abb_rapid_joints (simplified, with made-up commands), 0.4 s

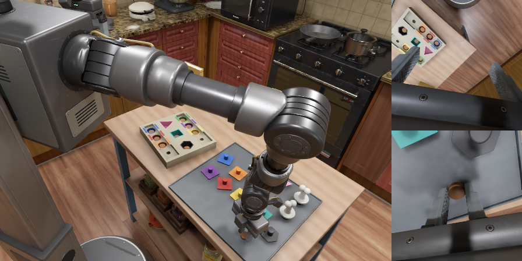R joints 51 91 -123 104 -19 -13 -50, 146 -598 27, 0 0 -100, -59 -81 0, 26. L joints 136 5 -92 125 -61 37 -141, 315 15 490, 0 0 -100, 0 100 0, 110. Torso joints 914. Base. Camera -353 -615 832, 72 28 -64, 38 -92 2
T_ROB_R: MoveAbsJ [51.4,90.7,-123.3,104.0,-18.7,-12.8,-49.8], v10, fine, tool0;
T_ROB_R: g_MoveTo 25.7;
T_ROB_L: MoveAbsJ [136.0,4.8,-92.4,125.0,-61.0,37.2,-140.8], v10, fine, tool0;
T_ROB_L: g_MoveTo 110.0;
Set_torso [913.8];
Set_base [0.0,0.0,0.0];

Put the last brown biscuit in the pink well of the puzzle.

T_ROB_R: MoveAbsJ [53.1,93.4,-120.7,107.7,-23.3,-14.3,-49.6], v40, fine, tool0;
T_ROB_R: g_MoveTo 23.6;
T_ROB_L: MoveAbsJ [136.0,4.9,-92.3,125.2,-61.0,37.2,-140.6], v10, fine, tool0;
